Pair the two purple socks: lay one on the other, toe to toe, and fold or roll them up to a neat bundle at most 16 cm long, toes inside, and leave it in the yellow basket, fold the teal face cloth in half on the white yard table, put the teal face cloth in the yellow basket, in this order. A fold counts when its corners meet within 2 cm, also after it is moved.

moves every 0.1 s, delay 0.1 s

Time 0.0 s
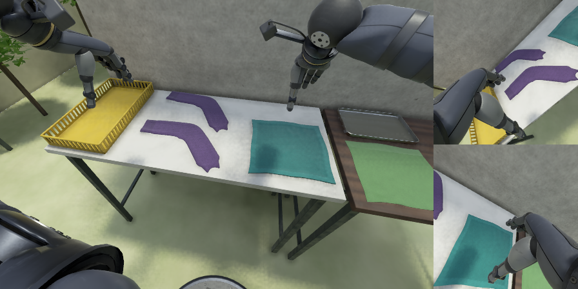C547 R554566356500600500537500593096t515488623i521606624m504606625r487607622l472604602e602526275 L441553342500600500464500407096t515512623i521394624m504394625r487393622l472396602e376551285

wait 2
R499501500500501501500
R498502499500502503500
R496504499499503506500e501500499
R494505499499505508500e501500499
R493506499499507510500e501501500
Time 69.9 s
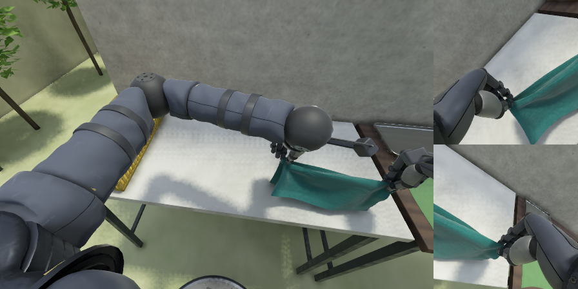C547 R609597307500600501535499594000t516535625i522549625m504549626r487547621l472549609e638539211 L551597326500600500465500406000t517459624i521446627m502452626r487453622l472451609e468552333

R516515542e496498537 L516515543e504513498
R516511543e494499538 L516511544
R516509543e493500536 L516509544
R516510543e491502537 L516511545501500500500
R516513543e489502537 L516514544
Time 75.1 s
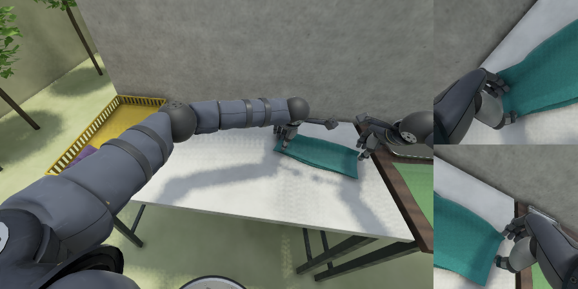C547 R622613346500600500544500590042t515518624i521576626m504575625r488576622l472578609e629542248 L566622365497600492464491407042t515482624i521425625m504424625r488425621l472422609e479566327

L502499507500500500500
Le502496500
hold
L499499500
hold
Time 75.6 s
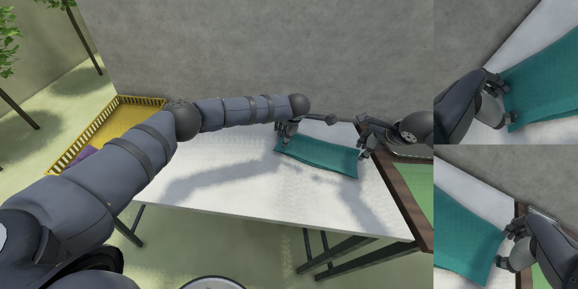C547 R622613346500600500544500590042t515518624i521576626m504575625r488576622l472578609e629542248 L567622368497600492464491407042t515482624i521425625m504424625r488425621l472422609e482565327

hold
R498505503501502500500 L503495503502503499500
R495511507501505500500 L507491507504505498500
R493517510502509499500 L512494511506507497500
R492520510502510499500 L514502513507509497500
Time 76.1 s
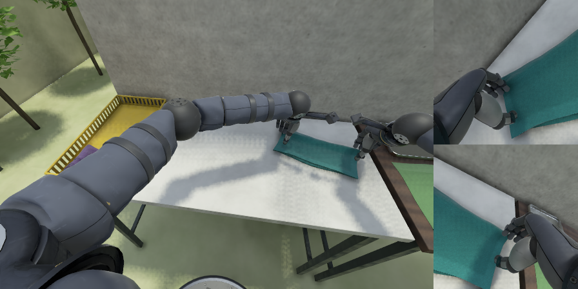C547 R621616348500600501549499587042t515518624i521576626m504575625r488576622l472578609e628543250 L569619371499600496459496409042t515482624i521425625m504424625r488425621l472422609e481564327

R495519507502508499500 L510509510505507498500
R497515504501504499500 L505512505503504498500
R498511501 L502511501
R499508500e498502503 L499509500
R500504500e499499501
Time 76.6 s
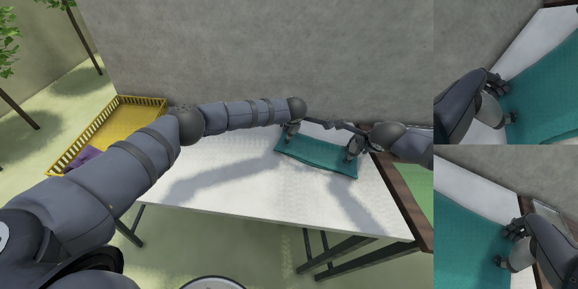C547 R619624351502600503557496582042t515518624i521576626m504575625r488576622l472578609e625548256 L573624374502600503451503413042t515482624i521425625m504424625r488425621l472422609e484567326

Re499499502 Lt500500501
hold
Lm500501501
Rt501504500i500495500m500496500r500495500l500495500 L500503500t500496500i500503500m500504500r500504500l500503500
Rl500494500 Lt500495500i500504500l500504500
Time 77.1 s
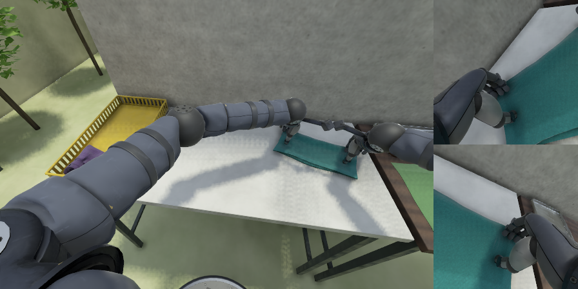C547 R619625351502600503557496582042t515519624i521576626m504575625r488575622l472578609e625548257 L573624375502600503451503413041t515481625i521425625m504424625r488425621l472422609e484567326

Rt500505500i500494500m500495500r500494500 Li500504500m500505500r500504500l500504500
Ri500494500m500496500r500494500l500494500 Lt500495500i500504500m500504500r500504500l500504500
Rt500504500i500494500m500496500r500494500l500495500 Lt500495500i500504500m500504500r500504500l500504500
Rt500505500i500494500m500496500r500494500l500495500 Lt500495500i500504500m500505500r500504500l500505500
Ri500494500m500496501r500494500l501495500 Lt500495500i500504500r500504500l500505500
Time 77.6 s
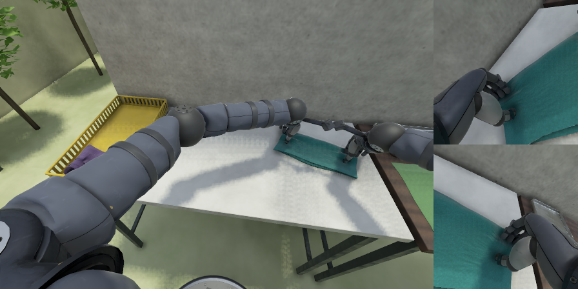C547 R619624351502600503557496582030t515523624i521567626m504568625r488566622l472569609e625548257 L573624374502600503451503413030t515476625i521431625m504431625r488431621l472429609e484567326

Rt500505500i500493500m500496501r500494500l501495500 Lt500495500i500504500m500504500r500504500l500505500
Rt500505500i500493500m500496501r500494499l500495500 Lt500494500i500504500m500505500r500504500l500506500
Rt500506500i500493500m500495500r500494499l500495500 Lt500494500i500505500m500505500r500504500l500506500
Rt500506500i500492499m500495500r500494500l500495500 Lt501494499i500505500m500505500r500504500l500506500
Rt500506500i500492499m500495500r500495500l500495500 Lt501494499i500505500m500505500r500504500l501506500
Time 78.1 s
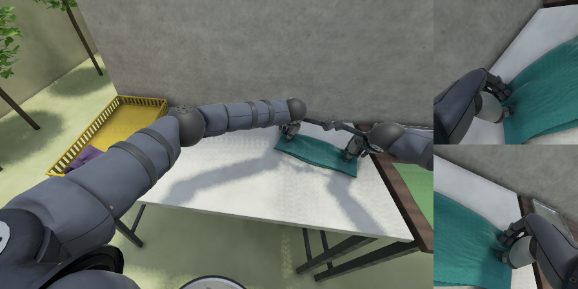C547 R619624351502600503557496582016t515528625i521559626m504561625r487557621l472561609e625548257 L573624374502600503451503413018t514470625i521437625m504437625r488437621l472438610e484567326

R501504500t500507500i500492499m500495500r500495500l500495500 Lt501494500i500505500m500505500r500504500l501506500
Rt500508499i500492499m500495500r500494500l500495500 Li500505500m500505500r500504500l500506500
Rt500504499i500492498m500495500r500495500l500495500 Lt500494500i500506500m500506500r500504500l500506500
Ri500495499m500494500r500495500l500495500 Lt500494499i500507499m500506499r500504500l500506500
Rm500494500l500495500 Lt500496499i500508499m500507499r500504500l500505500
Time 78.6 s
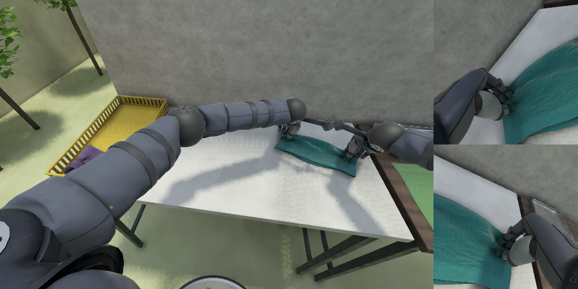C547 R619624351502600503557496582009t515530625i522553626m504554626r487550622l472553609e625548257 L573624375502600503451504413010t515467626i521442626m504442627r488444621l472447610e484567326

Rm500493499 Li500508499m500503499r500504500
Rt501513497i499493497m500497498 Li500508499r500505500
Rt503527491i498486494m501494496 Lt502481494i499509496m501506497r500506500
Rt505539483i497480490m501491494 Lt503467487i498515493m501510496
Rt506542480i498479489m501490494 Lt505457479i498520489m501513494
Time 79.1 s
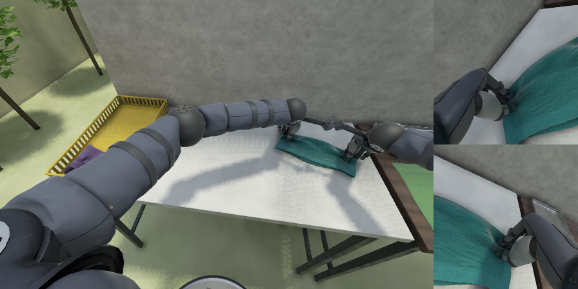C547 R619624351502600503557496582004t514531625i521550625m504551626r487547622l472549609e625548257 L573624375502600503451504413006t515467625i522446626m504444626r488451622l472451610e484567326

hold
Rt505539481i497477489
Rm500489494
hold
R501503500m501488494
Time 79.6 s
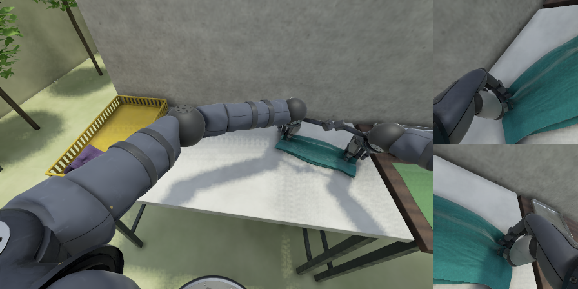C547 R619624351502600503557496582003t514533625i521551626m503551626r487547622l472549609e625548257 L573624374502600503451504413003t514463625i519444626m504445626r488452622l472451610e484567326

R501500500t506539481 L499500501
R501495500 L499495501
R500488500 L500488501
R500482500 L500483500
R500487499 L499487500
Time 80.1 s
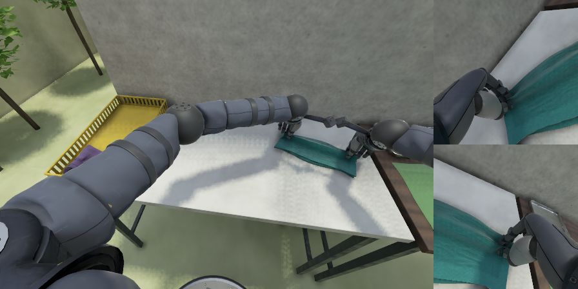C547 R619621351502600503557496582003t515534625i521551626m508552626r487547622l472549609e625547256 L573621374502600503451503413003t514463625i519444626m505445626r488452622l472451610e483566326

R500495499
L500500500
hold
hold
hold
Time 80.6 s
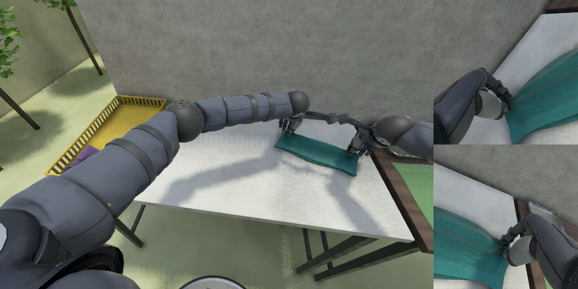C547 R619619351502600503557496582003t515534625i521551626m508552626r487547622l472549609e626545255 L573619374502600503451503413003t514463625i519444626m505445626r488452622l472451610e483565326

hold
L500500499
hold
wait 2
R497491495499500501500 L497492495500500501500
R495481490 L495482490499501501500
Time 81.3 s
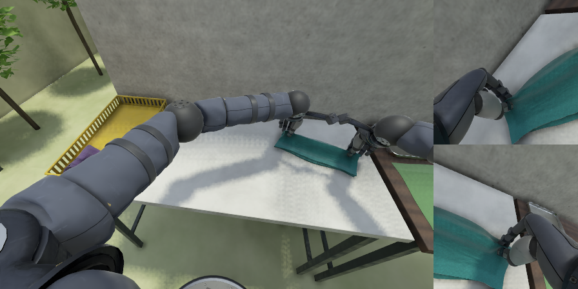C547 R619618350502600503557497582003t515534625i521551626m508552626r487547622l472549609e626545255 L573618374502600503451503413003t514463625i519444626m505445626r488452622l472451610e483565326

R494470483499499501500 L493470483499502501500e487483508
R493463476498498501500 L492464476499502501500e484481508
R494461472 L494461472499503501500e488479507
R496462470499498500500e510481471 L497462470498503501500
R498464469e510482468 L498463469499503500500
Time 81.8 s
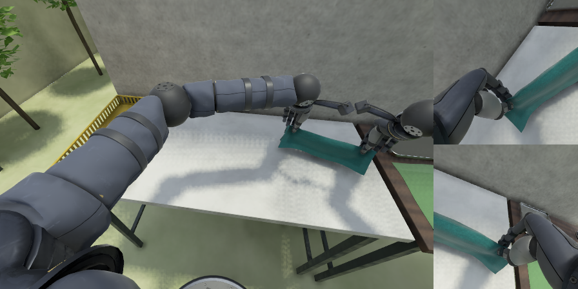C547 R616600339500600501555499583003t515534625i521551626m508552626r487547622l472549609e630537245 L570601362500600501447501415003t514463625i519444626m505445626r488452622l472451610e476556330

R500466469499498501500 L499465470500503500500
R500473475 L499474476
R500481483 L501482483499501500500
R500491492 L501491492
hold
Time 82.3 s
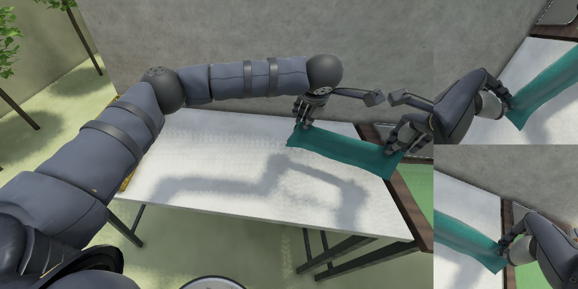C547 R616586326500600500554500584003t515534625i521551626m508552626r487547622l472549609e634532231 L569586350500600501445501417003t514463625i519444626m505445626r488452622l472451610e475548331

hold
hold
hold
hold
B500500503
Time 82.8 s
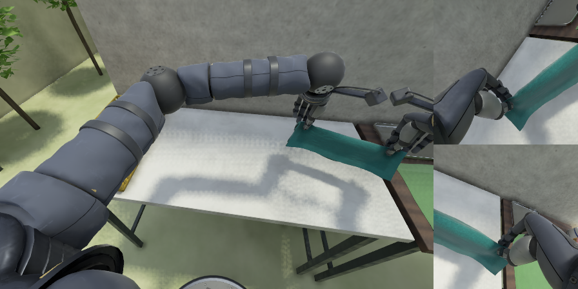C547 R616586326500600500554500584003t515534625i521551626m508552626r487547622l472549609e634531230 L569586349500600500444500417003t514463625i519444626m505445626r488452622l472451610e475548331

B501500510
B503500519
B505500529
R498500502 L498500501 B506500537
L498500501 B506500546
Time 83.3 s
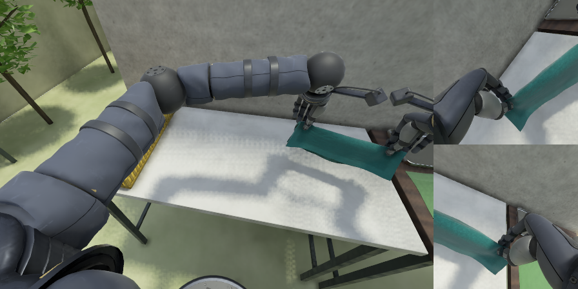C547 R615586326500600500554500584003t515534625i521551626m508552626r487547622l472549609e634531228 L569586349500600500444500417003t514463625i519444626m505445626r488452622l472451610e476548331

B507500553
R499499500 B508500559
R499500501500499500500 L499500501 B510501565
B511501571
B511501574
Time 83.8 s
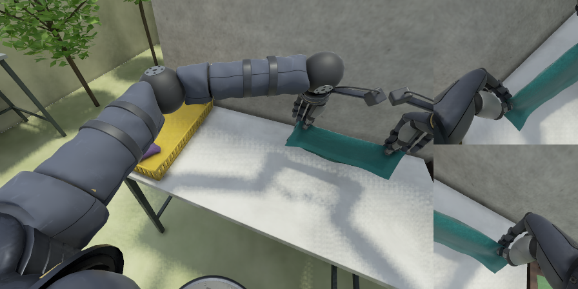C547 R615586326499600500553500585003t516534625i521551626m508551626r487547622l472549609e634531227 L569586350500600500444500417003t513463624i519445626m505444626r488452622l472451610e477548331

B511501577
Ri497476488 L498499499i500522490 B511501580
R499499500 B511501581
B512501581
B512501580
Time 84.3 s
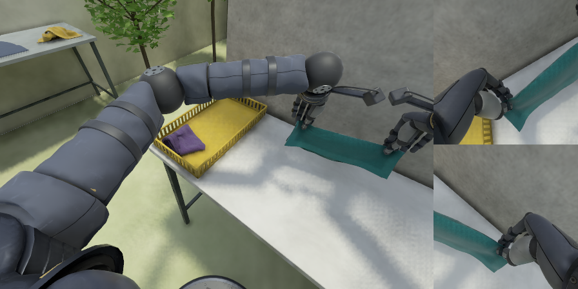C547 R615586327500600500553500585003t517534625i522552626m508551626r487547622l472549609e634531226 L569586350500600500444500417003t512463624i521445626m505444626r488452622l472451610e477548331

B511501578
B511501575
B510501571
R500499499 B509501565
B509501559
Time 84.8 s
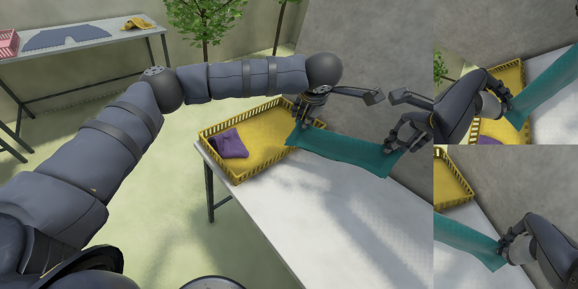C547 R615586326500600500553500585002t518534625i522552626m508551626r487547622l472549609e634531227 L569586350500600500444500417003t511463624i522446626m505444627r488452622l472451610e477548331

L501499499 B508501553
B507501546
B505501538
R501500498 L500499498 B504500530
B503500521
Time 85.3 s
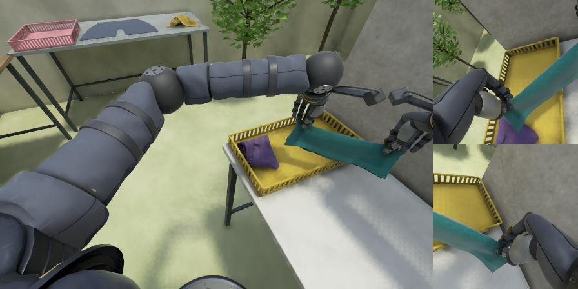C547 R615586326500600500553500585002t519535625i522552626m508551626r487547622l472549609e634531229 L569586349500600500444500417003t510463624i522446626m505443627r488451622l472451610e476548331

B502500512
R501500499 L502500500
hold
hold
hold
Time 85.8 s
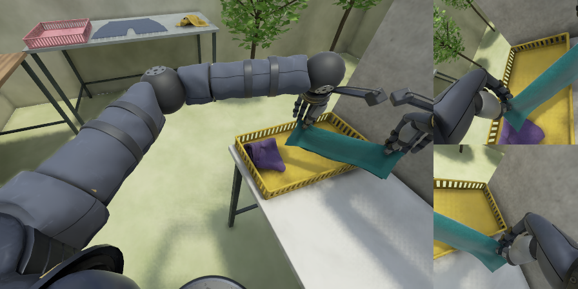C547 R616586326500600500553500585002t519535625i522552626m508551626r487547622l472549609e634532230 L569586349500600500444500417003t510463624i522446626m505443627r488451622l472451610e475548331

R499499500 L499500500
hold
hold
hold
hold
R508505502500494500500 L504504493500494500500
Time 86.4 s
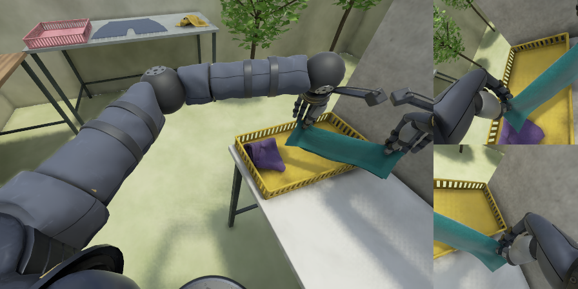C547 R615586326500600500553500585002t519535625i522552626m508551626r487547622l472549609e634532230 L569586349500600500444500417003t510463624i522446626m505443627r488451622l472451610e475548331

R516510504500489499500 L508509486500489500500
R520513505500486500500 L511512482500486500500
R520514507500485500500 L511513483500485500500
R516514511502484499500 L509514486502484500500
R512514515504484499500 L506515489503484499500
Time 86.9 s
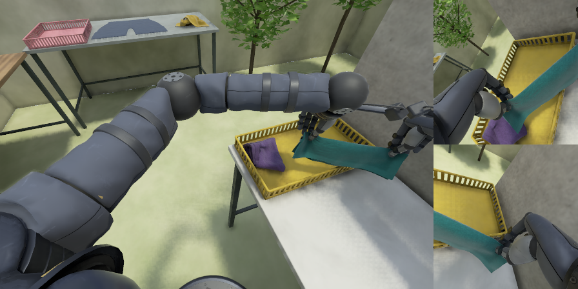C547 R624592329500600500532500595002t520535625i522552626m508551626r487547622l472549609e636535228 L574592342500600501464501407003t509463624i522447626m505443627r488451622l472451610e482550328

R508514519505485499500 L503514492504484499500
R503513522505485499500 L500513496505485499500
R499512525505484499500 L497511499505485500500t511463481r500502499e513503493
R496510527504484500500 L495510500504484500500e512502493
R493509528504484500500 L496509501503484500500
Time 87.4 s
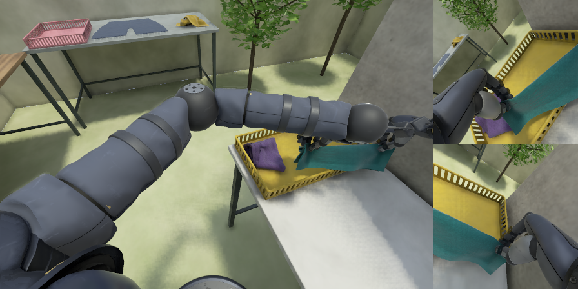C547 R626599341500600508503492600001t521535625i522553626m508550626r487547622l472549609e635541233 L575599340500600509493509401002t508462624i522447625m505443627r487450623l472451610e492553324

R493508529504484500500t499537481 L496510501503484500500
R492509529504484500500 L496510503504484501500
R491510530505485500500 L496509506504486501500
R490512531505489500500 L494511514504489501500
R488513533505494501500 L491513522505493501500r502507497
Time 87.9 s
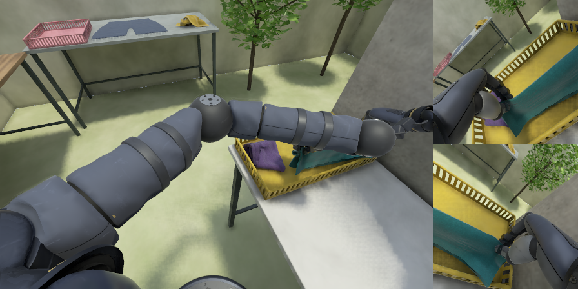C547 R622605358496599515475484596001t522536624i522553627m507550625r487547622l472549609e630550248 L572604342496599515521516403002t507462624i522447625m505442627r487449623l472451610e498557319

R487516536506497501500 L488516530506497501500
R487519535508499502500e478521528 L487519534507500502500
R491525525510500502500e485524515 L490525525509500503500e494516500
R496528512510500502500 L496528512510500502500e500529494
R500524502507500502500 L500524502507500502500e501529492
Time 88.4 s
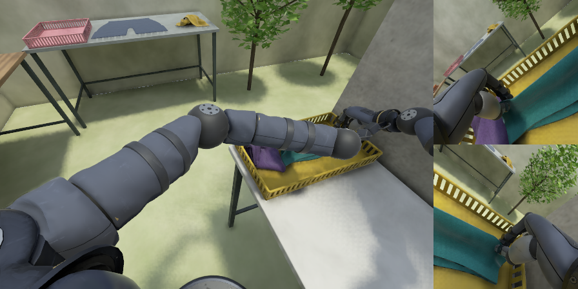C547 R616615374492596528472471591001t522536624i522554627m507550625r487547622l472549609e620561261 L567615357492596528524529408002t507462624i522447625m505442628r488450623l472451610e497562319

R501516498504501501500 L501517498504500501500
R501509498 L500509498
L499504499
hold
hold
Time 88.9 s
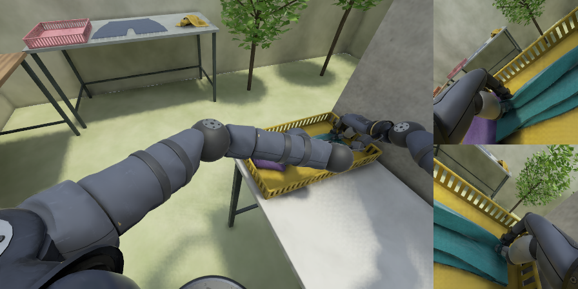C547 R616621374490594533473466590001t522536624i522554627m507550625r487547622l472549609e619569261 L567621357491594534524535409002t507462623i522447626m505442628r488450623l472451610e498570317

L500500500
hold
hold
hold
L500500500
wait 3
Rt498535482 Lt512464482
Rt497529487i497479491m497494496r500504500l499504501 Lt511470487i498514493m500511494r500502498l499496500
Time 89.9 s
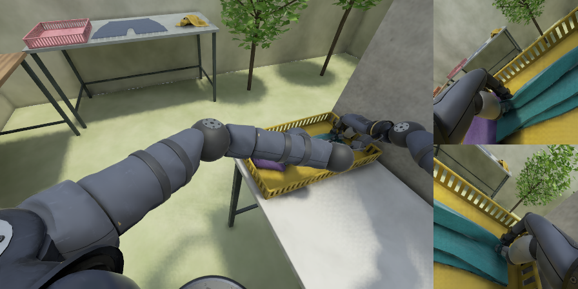C547 R616621374490594533473466590001t522536624i522554627m507550625r487547622l472549609e619569261 L567621357491594533524534409002t507462623i522447626m505442628r488450623l472451610e498570317

Rt494506497i499500498m497510500r499518502l497515502 Lt509494498i499496499m499496498r499490500l497484502
Rt493483500i499522500m499526501r499528502l499528501 Lt508519501i500477500m499481498r499473500l499471501
Rt493474500i499527498m499530501r499527500l501529499 Lt508528502i500473500r500470499l501471499
Rt494471500i499526497m499524499r501515498 Lt506532500i500474499m500485498
Rt497477499i500513499m499511499r501509498l502510498 Lt503525498i500488499m500490499l502490498
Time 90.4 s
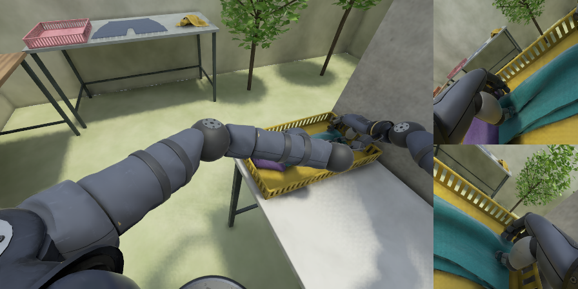C547 R616621374490594533473466590039t516522624i521576626m505576626r486575623l471578610e619569261 L567621357491594533524534409038t514478625i521424626m504425626r487423622l471421610e498570317

Rt497482499i500503500r501506499 Lt502519498i500497500m500494500
Rt499487499l501502500 Lt501514498l501498500
R500496499 L501496500t500510499i500502500
R500486499t500493500 L500486498t499507500i500501500
R499470498497499499500t500497500 L499470497497501499500t499502501
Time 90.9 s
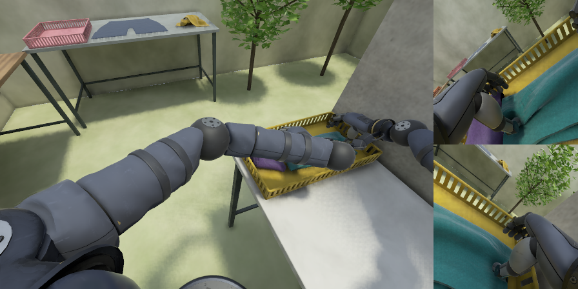C547 R616619374491594532473466590065t514503623i521582625m504583625r487583622l472585609e619568261 L567618357491594533524534409066t517498622i521418625m504418625r487417622l473415609e498569317

R499454497492499498500t501505501 L497454496491500498500t499493501
R498448491487500496500t501509501e503454504 L494448490487500496500t499490501e491466513
R497452484485500495500t501509501e502454500 L491452481486500496500t499491501e488459513
R499463479488500497500e505464494 L491463476489500497500e488460510
R499476479493500499500e508478488 L492476476493500499500e492471505
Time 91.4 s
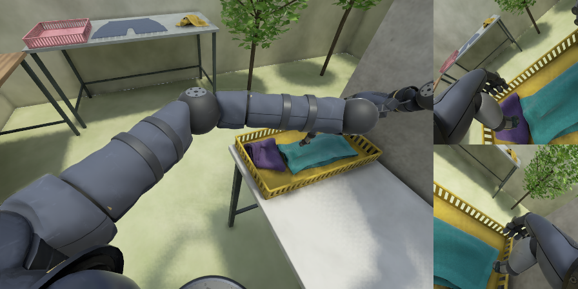C547 R616596368496599514471485595058t515509624i521582625m504583625r487583622l473584609e622549261 L565595350497599515525515404058t515490624i521418625m504418625r487417622l473415609e493555323

R500487485497500499500 L495488484496500500500
R500495494
L499500500
hold
hold
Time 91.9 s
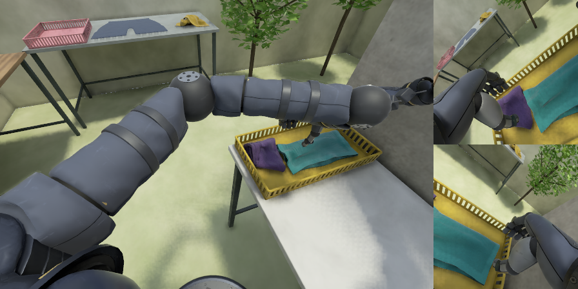C547 R615591363497599510471490595057t515511624i521582625m504583625r487583622l473584609e624543257 L563591344497599510525510404056t515489624i521418625m504418625r487417622l473415609e490548325

hold
L496510496499501500500t500495500i500505500m500505500r500505500l500504500e496497502
L491522492497501499500t500488500i500512500m500512500r500512500l500511500e489498505
L486531490495501498500i500512500m500512500r500512500l500511500e484508508
L483537488494502499500t500489500i500512500m500512500r500512500l500511500
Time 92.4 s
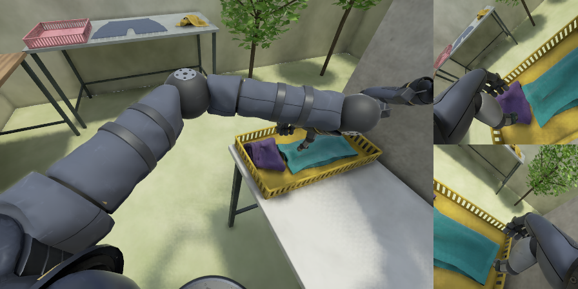C547 R615591363497599510471490595057t515511624i521582625m504583625r487583622l473584609e624543257 L560597342498600507524508403041t515482624i521425625m504425625r487425622l473422609e488546326

L484541488495502499500t500490500i500511500m500511500r500511500l500511500
L487542489496502499500t500491500i500505500m500505500r500505500l500504500
L492536492t500497500i500504500m500504500r500504500l500505500
L495529496t500499500i500501500m500501500e496513500
L497521499t500494498i500505499m500503499
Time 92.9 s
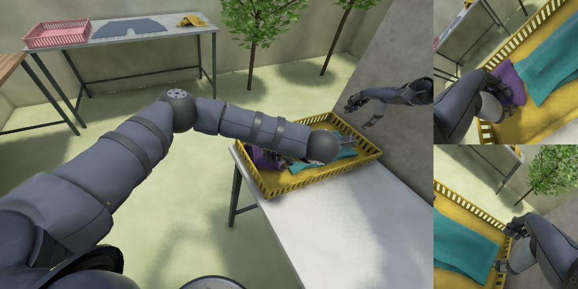C547 R615591363497599510471490595057t515511624i521582625m504583625r487583622l473584609e624543257 L553619336500600500521500402018t515471625i521437626m504437626r487437622l472434610e480560328

L497514502t500498500i500501500m500501500
L496507507t500493498i500504499m500502499r500506500l500506500
L495503511t499501501i500499501m500500501r501500500l500500499
L493502513i500497501m500499501l500499500
L493501513i500495501m500497501r500497500
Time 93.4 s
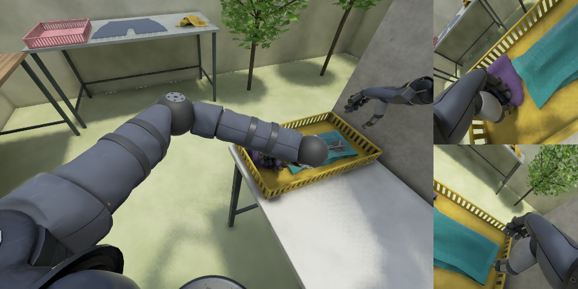C547 R615591363497599510471489595057t515511624i521582625m504583625r487583622l473584609e624543257 L551623339500600501521501402010t515466624i521442625m504440625r487440622l472438609e479561329

L494501513t500501500i500495501l500499500
L494501512i501495501m500497501
L496501508i501495501
hold
Li500496501m500498501
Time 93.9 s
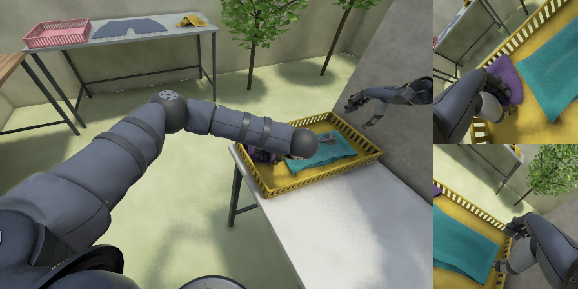C547 R615591363497599510471490595057t515511624i521582625m504583625r487583622l473584609e624543257 L549623345500600501521500402014t515468624i521439625m504438625r487438622l472436609e475561330

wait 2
L500490500t500507500i500490501m500492500r500494500l500493500
L500477499t500515500i500480500m500482500r501490500l500487501
L501462498501500500500t500517500i500480499m500482499r500485500l500485500e501478502
L501452496503500501500t500512500i500491499m500490500r500489500l500489500e503472501
L503448492504500501500i500499500r500492500e506469500
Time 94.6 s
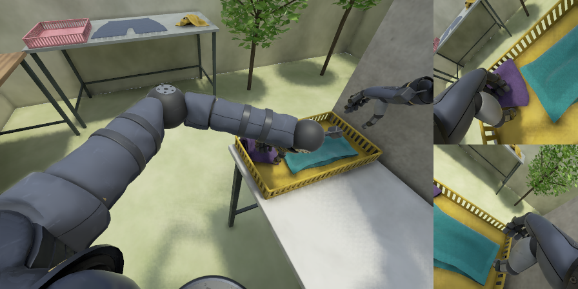C547 R615591363497599510471490595057t515511624i521582625m504583625r487583622l473584609e624543257 L549614344500600501521501402043t515480624i521421626m504423625r488428622l472424610e475556330

L504453487504500501500i500503500m500501500e508460497
L505464485503500501500e511460494
L506476486e511470493
L503489491e506485496
L501496497500500500500
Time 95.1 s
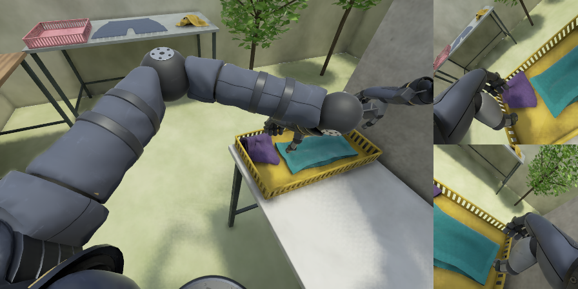C547 R615591363497599510471490595057t515511624i521582625m504583625r487583622l473584609e624543257 L551592338499600507521507403051t515486624i521420625m504420625r488420622l472419609e479538329

L499500500
hold
L500502500
L500509500499500500500
L500518501498500499500
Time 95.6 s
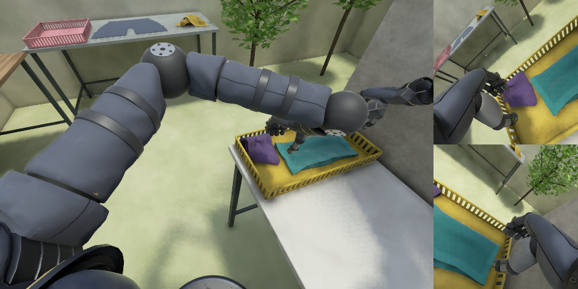C547 R615591363497599510471490595057t515511624i521582625m504583625r487583622l473584609e624543257 L551591337498600507521507403051t515486624i521420625m504421625r488420622l472419609e479537328

L499529502497500499500
L499538502496500499500
L499542501496500499500e499523502
L499542501497500499500e501521500
Re500503500 L499537500e502519499
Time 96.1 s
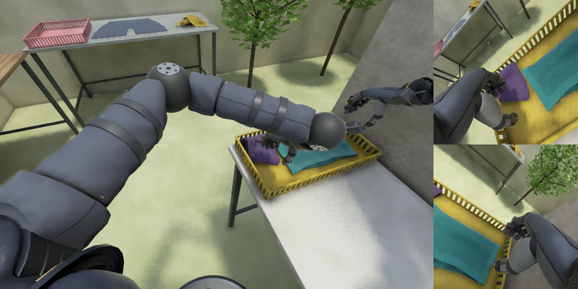C547 R615592363497599510471490595057t515511624i521582625m504583625r487583622l473584609e624543257 L551609338500600501521501402051t515486624i521420625m504421625r488420622l472419609e479547329

L500531500e502516499
R500499500 L500522501e502512499
L499515501
L498506504
L496502508
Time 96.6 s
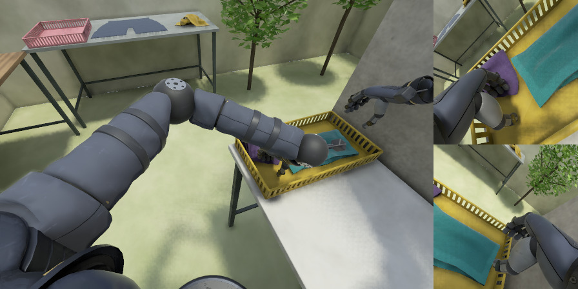C547 R615591363497599510471490595057t515511624i521582625m504583625r487583622l473584609e624543257 L551622338500600500521500402050t515486624i521421625m504421625r488420622l472419609e479554329

L494502511
L494502513i500499501
L494501512m500499501
L495499510
L497490506i500497501
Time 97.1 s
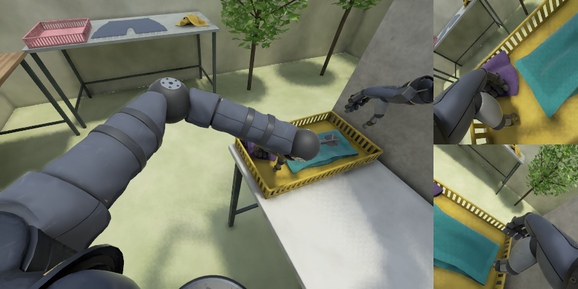C547 R615591363497599510471489595057t515511624i521582625m504583625r487583622l473584609e624543257 L549622343501600500521500402049t515486624i521422625m504421625r488420622l472419609e476554330

L499478502501500501500
Re500499500 L501464497502500501500i500499500e501478500
L502454493503500501500i500501499e502472499
L504451488503500501500e506473497
L505454485503500501500e506475496
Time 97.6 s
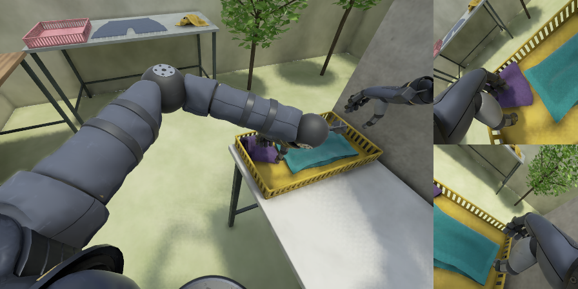C547 R615591363497599510471490595057t515511624i521582625m504583625r487583622l473584609e624543257 L548608344499600503521503402051t515486624i521420626m504420626r488420622l472419609e476546330

L505463487502500500500e505479496
L504473491
L502486495501500500500
L500496498
hold
